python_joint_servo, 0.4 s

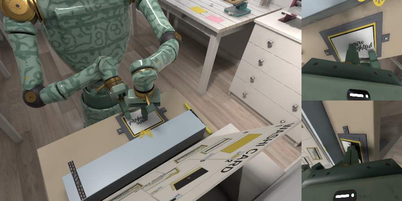R joints 46 19 -70 118 33 -118 21, 492 -45 25, 76 -1 -65, -65 2 -76, 0. L joints 71 5 -62 75 101 -130 77, 532 10 33, 0 0 -100, -49 -87 0, 0. Torso joints 272. Base. Camera 945 -219 616, -58 36 -73, 53 85 0
right.servo_j([0.800, 0.327, -1.216, 2.052, 0.572, -2.062, 0.362])
right.gripper.move(0.000)
left.servo_j([1.240, 0.081, -1.085, 1.314, 1.769, -2.273, 1.342])
left.gripper.move(0.000)
torso.move(0.272)
base.move(0.000, 0.000, 0.000)

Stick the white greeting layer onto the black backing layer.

right.servo_j([0.802, 0.329, -1.217, 2.049, 0.571, -2.056, 0.361])
left.servo_j([1.208, 0.075, -1.085, 1.295, 1.705, -2.229, 1.297])
